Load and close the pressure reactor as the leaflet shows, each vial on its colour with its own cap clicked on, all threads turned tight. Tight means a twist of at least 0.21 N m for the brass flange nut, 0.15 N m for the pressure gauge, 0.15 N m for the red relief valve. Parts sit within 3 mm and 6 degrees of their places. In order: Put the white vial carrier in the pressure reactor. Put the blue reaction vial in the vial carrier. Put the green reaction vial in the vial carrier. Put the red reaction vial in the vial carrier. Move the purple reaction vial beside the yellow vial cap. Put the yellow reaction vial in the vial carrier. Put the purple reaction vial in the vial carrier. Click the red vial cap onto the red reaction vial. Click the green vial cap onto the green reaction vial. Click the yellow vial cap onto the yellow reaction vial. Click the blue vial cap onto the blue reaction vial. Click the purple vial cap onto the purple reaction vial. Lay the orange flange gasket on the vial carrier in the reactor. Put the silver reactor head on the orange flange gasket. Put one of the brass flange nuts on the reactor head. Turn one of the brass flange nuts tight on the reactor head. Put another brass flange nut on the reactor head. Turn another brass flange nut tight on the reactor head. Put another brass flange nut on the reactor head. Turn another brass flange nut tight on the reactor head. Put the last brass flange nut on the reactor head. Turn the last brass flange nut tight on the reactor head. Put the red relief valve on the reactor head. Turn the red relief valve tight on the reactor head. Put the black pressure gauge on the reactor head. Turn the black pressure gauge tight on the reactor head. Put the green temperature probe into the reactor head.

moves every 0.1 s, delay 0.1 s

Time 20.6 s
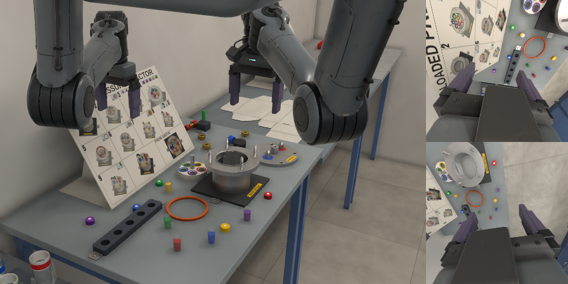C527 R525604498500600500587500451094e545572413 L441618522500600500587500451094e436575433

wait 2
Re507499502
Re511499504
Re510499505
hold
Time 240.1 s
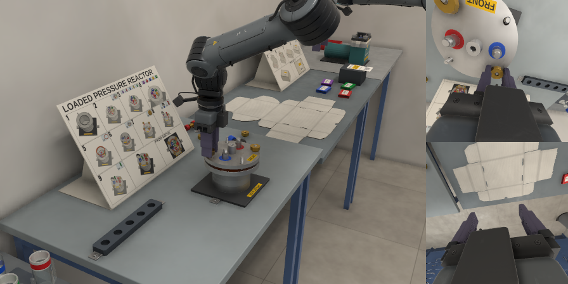C527 R600611672500600500546500589094e683560640 L499650529499600500448499414026e548547482

L501502501500555500500e486488497
L501502501500555500500
L501502501500553500510
L501502501500540500500
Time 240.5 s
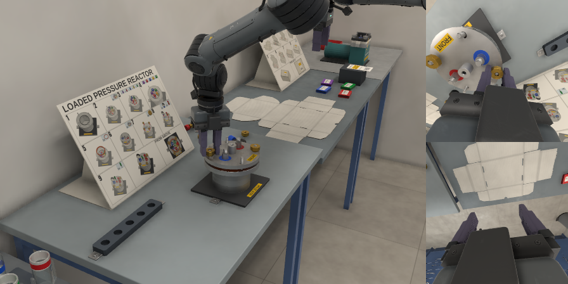C527 R600611672500600500546500589094e683560640 L499650530500600500401500483026e541541480

L500501501500523500500
L500501501500510500500
hold
L499500500
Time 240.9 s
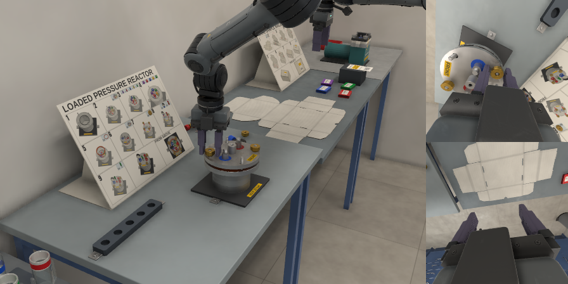C527 R600611672500600500547500589094e683560640 L500650530500600500403500525036e538539480

hold
hold
hold
L500500500500486500500
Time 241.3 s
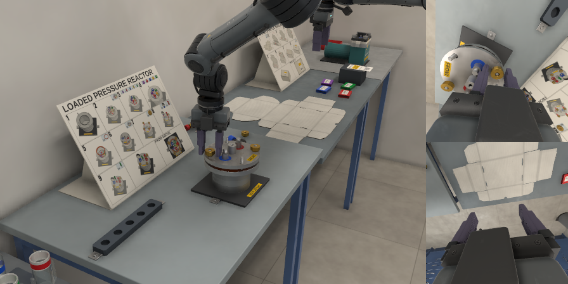C527 R600611672500600500546500589094e683560640 L500650530500600500403500525036e538539480

L500500500500470500500e509509501
L500500500500457500500
L501501501500448500500
L499500500500444500500
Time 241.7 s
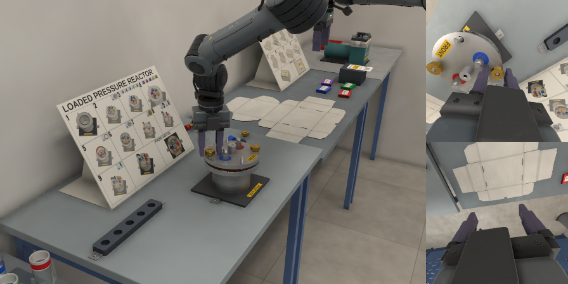C527 R601611672500600500547500589094e683560640 L500650530500600500403500474036e541542480

L500500500500444500500e517515505
L500500500500444500500
L501501500500444500500
L500500500500444500500e518517509
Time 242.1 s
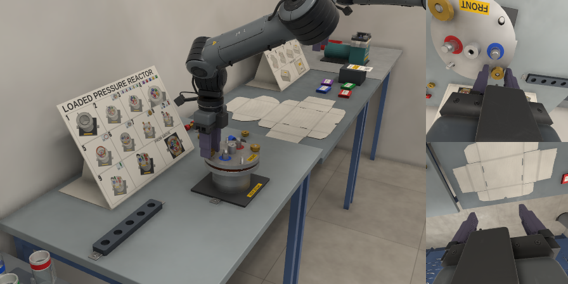C527 R601611672500600500546500589094e683560640 L500650530500600500448500415036e548548482

L499500500500443500500
L500500501500444500500
L500500500500444500500e521518515
L500500500500444500500
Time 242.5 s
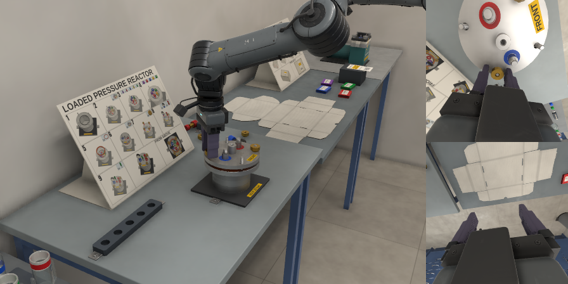C527 R600611672500600500546500589094e683560640 L499650530500600500542500409036e556555486

L501500501499444500500
L499500500499444500500e520519523
L499500500500444500500
L501501500500444500500e521518529
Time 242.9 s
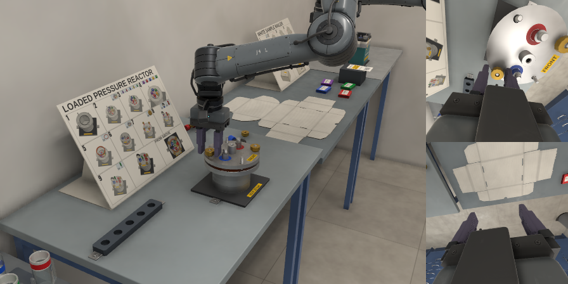C527 R600611672500600500546500589094e683560640 L499650530500600500593500463036e565563495

L499500500500444501500
L500500501500444500500
L500500500500444500500
L499500500500444500500
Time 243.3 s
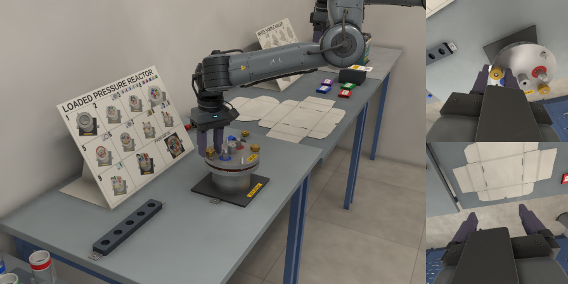C527 R601611672500600500546500589094e683560640 L500650530500600500588500547036e573571509

L500500500500444500500
L499499501500445500500
L500500500499445500500
L500500500499444500500
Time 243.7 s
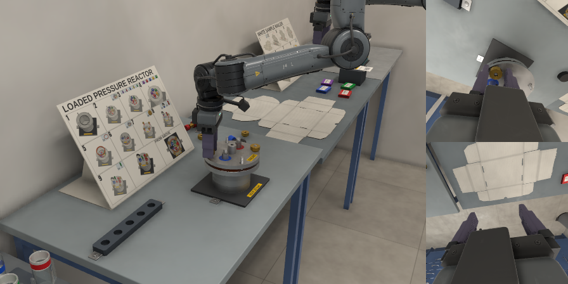C527 R601611672500600500546500589094e683560640 L500650530500600501521499598036e580575525

L500499500500444501500
L499499500500445501500
L499500499500445500500
L499500500500444500500
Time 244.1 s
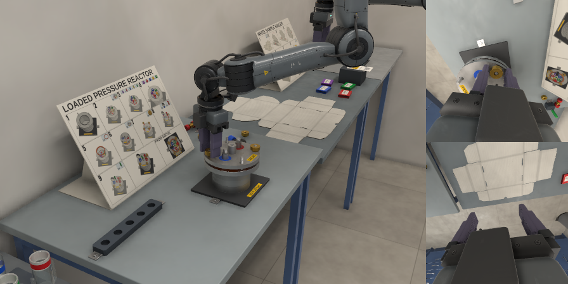C527 R601611672500600500546500589094e683560640 L500650530500600500439500579036e586575534

L500500500499444500500
L500500500499445500500
L500499499500445501500
L499499500500444501500
